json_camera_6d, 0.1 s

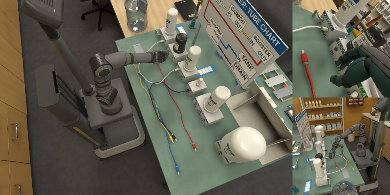R 112 -248 1164, 4 31 95, 57 -78 24, 24, tips 13 21 104, 20 58 105, 6 58 105. Base. Camera 1043, 0 -41 -91
{"arm": {"position": [0.112, -0.248, 1.164], "rotation": [-0.818, -0.536, 0.210, 0.574, -0.784, 0.237], "gripper": 0.024, "thumb": [0.013, 0.021, 0.104], "index": [0.020, 0.058, 0.105], "middle": [0.006, 0.058, 0.105]}, "base": [0.000, 0.000, 0.000]}

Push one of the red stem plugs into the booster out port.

{"arm": {"position": [0.089, -0.269, 1.173], "rotation": [-0.597, -0.760, 0.256, 0.802, -0.571, 0.175], "gripper": 0.024, "thumb": [0.013, 0.021, 0.104], "index": [0.020, 0.058, 0.105], "middle": [0.006, 0.059, 0.105]}, "base": [0.000, 0.000, 0.000]}
